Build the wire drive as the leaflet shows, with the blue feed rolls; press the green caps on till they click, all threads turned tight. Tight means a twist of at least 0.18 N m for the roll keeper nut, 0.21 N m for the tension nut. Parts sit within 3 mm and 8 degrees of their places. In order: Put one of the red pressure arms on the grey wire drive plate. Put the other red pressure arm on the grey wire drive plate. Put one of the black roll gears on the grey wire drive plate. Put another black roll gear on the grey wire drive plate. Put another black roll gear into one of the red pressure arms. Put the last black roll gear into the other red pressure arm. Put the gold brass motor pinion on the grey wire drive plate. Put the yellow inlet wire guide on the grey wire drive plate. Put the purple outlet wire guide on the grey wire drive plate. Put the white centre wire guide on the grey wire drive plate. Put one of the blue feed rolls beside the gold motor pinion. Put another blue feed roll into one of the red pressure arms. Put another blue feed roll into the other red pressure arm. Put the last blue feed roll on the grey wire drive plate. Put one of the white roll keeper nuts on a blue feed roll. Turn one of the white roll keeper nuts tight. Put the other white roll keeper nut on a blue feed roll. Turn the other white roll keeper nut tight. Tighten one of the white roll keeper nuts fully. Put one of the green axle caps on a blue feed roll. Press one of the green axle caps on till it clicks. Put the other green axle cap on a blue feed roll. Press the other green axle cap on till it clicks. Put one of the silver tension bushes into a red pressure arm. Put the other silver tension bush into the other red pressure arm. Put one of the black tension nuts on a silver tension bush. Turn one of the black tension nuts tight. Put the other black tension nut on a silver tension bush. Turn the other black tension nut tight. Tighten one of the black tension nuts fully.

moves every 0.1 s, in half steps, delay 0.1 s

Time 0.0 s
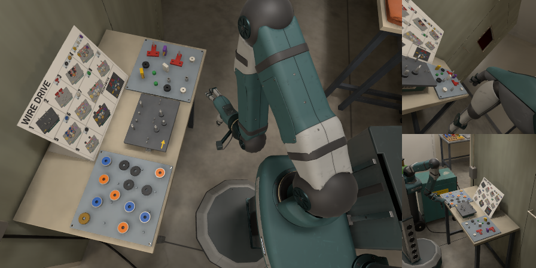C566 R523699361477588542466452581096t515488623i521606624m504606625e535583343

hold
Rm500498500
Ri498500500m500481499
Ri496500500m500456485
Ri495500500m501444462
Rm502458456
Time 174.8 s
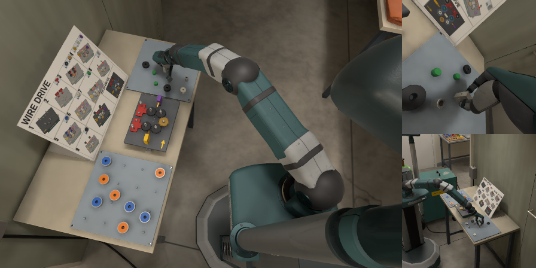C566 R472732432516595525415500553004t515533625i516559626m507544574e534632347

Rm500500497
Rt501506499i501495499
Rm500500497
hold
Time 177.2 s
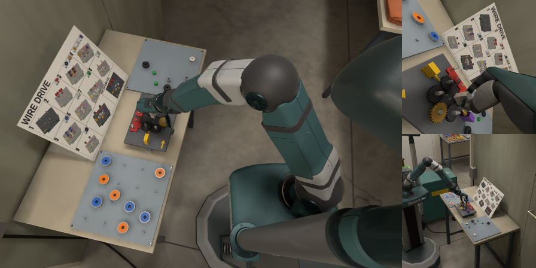C566 R465711361507595531402501520003t515533625i516558626m507544569e535590313

R498508494
hold
hold
R498502501501500504500
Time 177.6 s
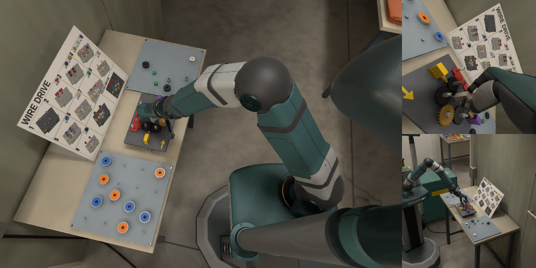C566 R465714359507595531402501519003t515533625i516558626m507544569e533591313

R497504502502502506500
R498506501
R500508500501500502500
R500506500
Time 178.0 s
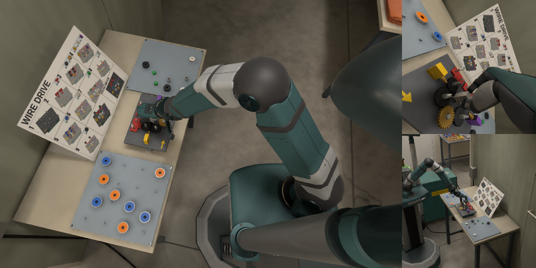C566 R464715360504595531402498520003t515533625i516558626m507544569e533592314

hold
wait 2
R503500500
hold
R502504499
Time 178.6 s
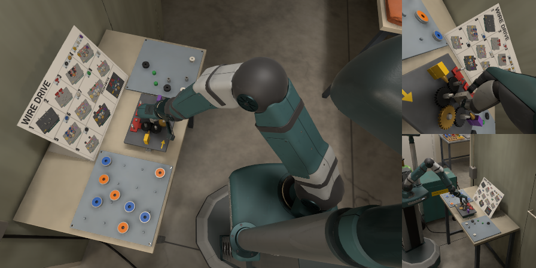C566 R464716360504595532402498519003t515533625i516558626m507544569e532592314

R502508499
R500512500
R500512500
R500510500
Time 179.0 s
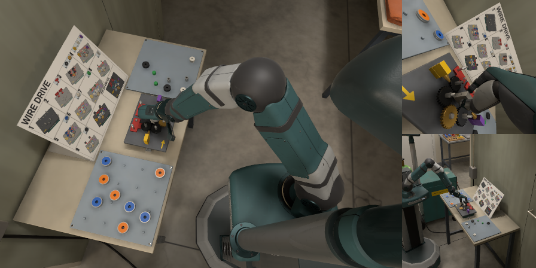C566 R465717360504595532402498519003t515533625i516558626m507544569e531593314

R500510500
hold
hold
hold
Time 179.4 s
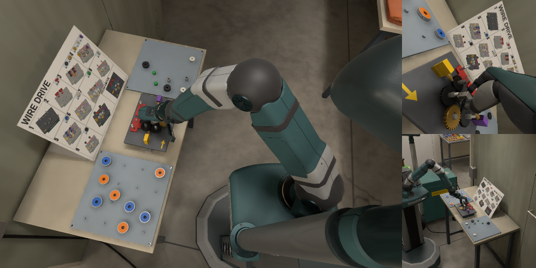C566 R465720360504595532402498519003t515533625i516558626m507544569e530595315

Rt500504499i500496499m500500499
Rt500501500i500499500
Rt500499500i500501500m500500501
Rt500497500i500503500m500500501
Rt500495500i499505500
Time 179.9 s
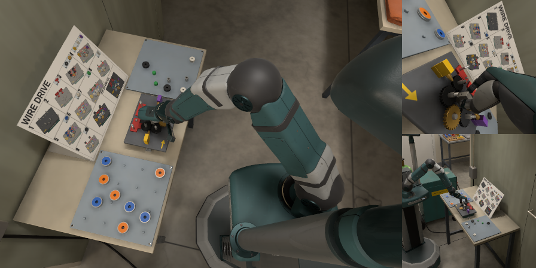C566 R465720360504595532402498519005t515532625i516559626m507544569e531595315

Rt500495500i499507499m500500502
Rt500499500i499504499m500499503
Rm499499503
Rm499500502
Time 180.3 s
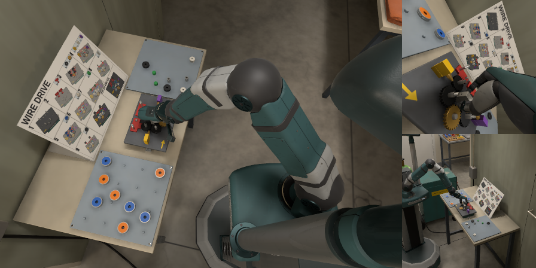C566 R465720360504595532402498519010t515529625i515565625m507543572e530595315

Rm500500502
Ri500499500
Rm500500501
hold
R500498500
R500482500
R500464497t500494500i500506500
R498456478496500501500t500486500i500514500
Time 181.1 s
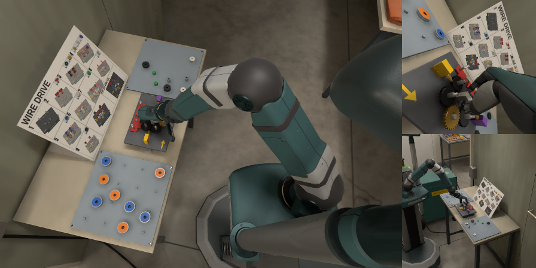C566 R464718360504595532402498519010t515529625i515564625m506543574e531594315

R494460454494500502500
R488476430491498502500
R484494413488496502500
R483504408490494503500
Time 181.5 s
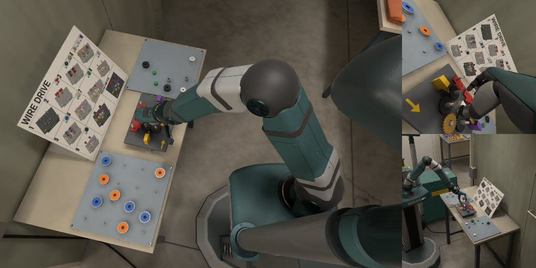C566 R463710350502596528402497519029t515516625i515577625m506544574e535588308

R483510404490494503500
R483516404488494502500
R481518402487494500500
R481520402487494500500
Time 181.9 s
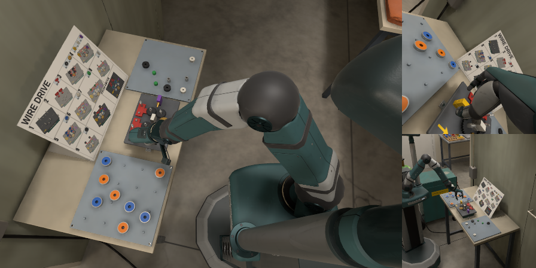C566 R460712330500598520401497514030t515515625i515578625m506544574e533587301

R483520404488494502500
R483522404488492502500
R483522404489492499500
R483522404489494499500
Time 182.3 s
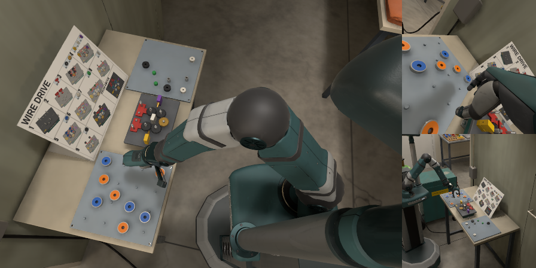C566 R456717309499599511401497510030t515515625i515578625m506544574e528588294

R483522408489494499500
R487522419492494499500
R488518430492496499500
R490514442493496501500
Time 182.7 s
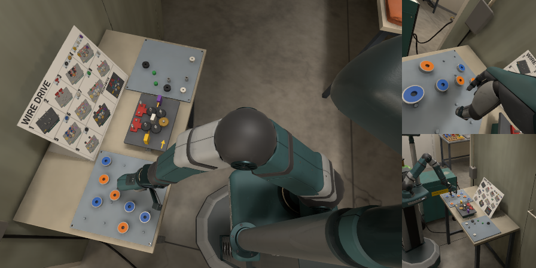C566 R453722292500600505400499506030t515515625i515578625m506544574e523592286

R492512455494496499500
R494506474
hold
hold
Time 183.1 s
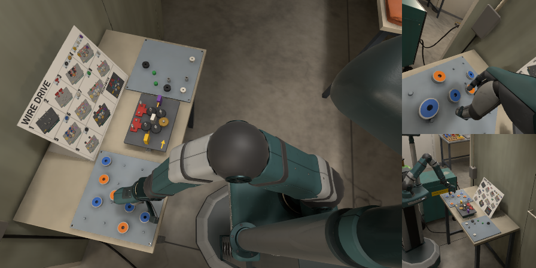C566 R451725281500600500400500503030t515515625i515578625m506544574e521594282

R502500499
hold
hold
R492518493
R484534487500498500500
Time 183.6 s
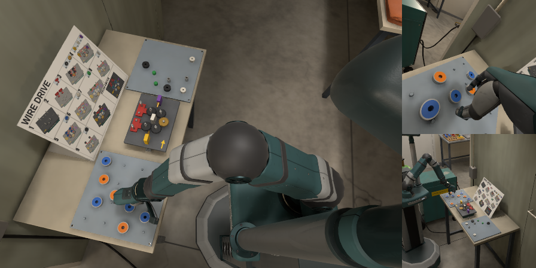C566 R451725280500600500400500503030t515515625i515578625m506544574e521594282

R484540487
R490538490500498500500
R496530495
R499522498
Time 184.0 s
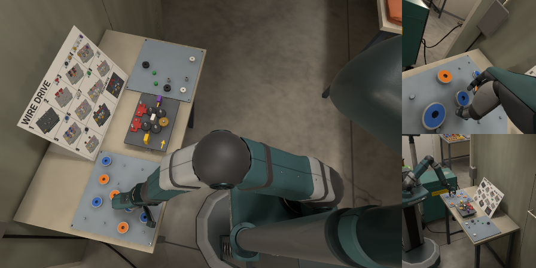C566 R448733278501600500400501501030t515515625i515578625m506544574e515601281

R499512498
hold
hold
R501498502t500506500i500495500
hold
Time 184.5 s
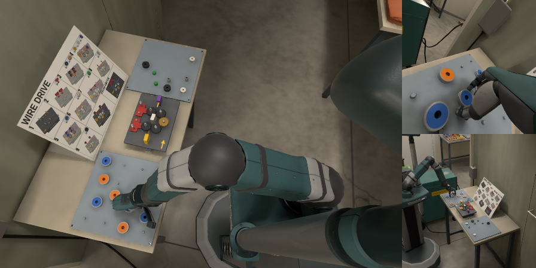C566 R448736278500600500400500501030t515515625i515578625m506544574e513603281

Rt500506500i500495500
Rt500505500i500495500
Rt500505500i500495500
Rt500501500i500499500
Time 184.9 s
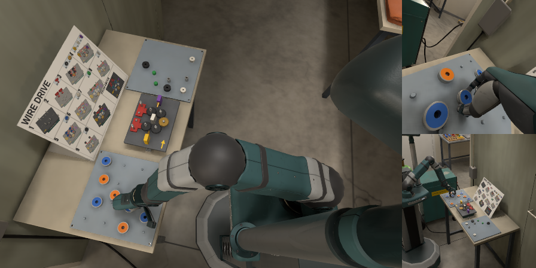C566 R448736278500600500400500501021t515522625i515572626m506543574e513603281

Rt500504499i500496499m500500499
Rt501508498i501492498m500500497
hold
Rt501508499i501492499m500500497
Rm500500497
Rm500500497
Rt500508498m500500497
R500496500
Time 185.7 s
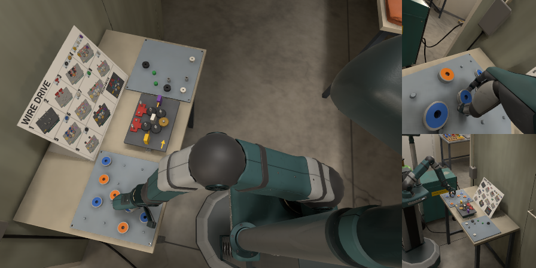C566 R448736278500600500400500501020t515523625i515571625m506544569e513603281

R500480500m500500497
R502460506
R510448528500506500500m500500497
R515444552500512500500
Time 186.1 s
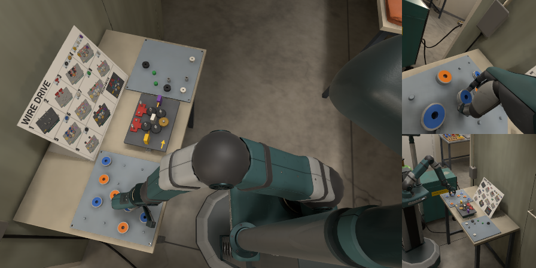C566 R447733278500600500400500501020t515523624i515572625m506544566e516600281

R520448573500516500500
R526456587500518500500m500501498
R529462594500520500500
R527466598500522500500
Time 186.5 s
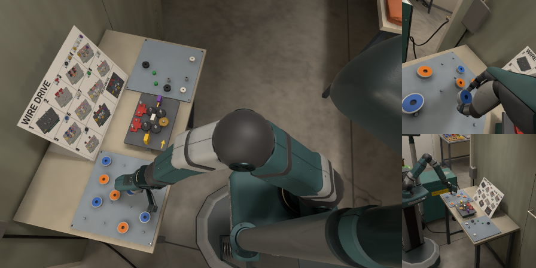C566 R452721293500600500401500513020t515523624i515572625m506544564e524591288

R528470603500522500500
R530474602502522499500
R531476603502522499500
R531480603500524500500
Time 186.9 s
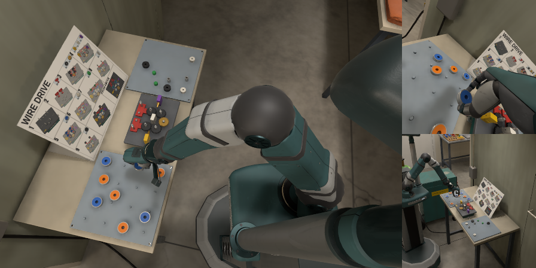C566 R458714314500600500404500529020t515523624i515572625m506545563e531586296

R529482604500524500500
R530486602502522499500
R528492593502518499500
R523498581502516499500
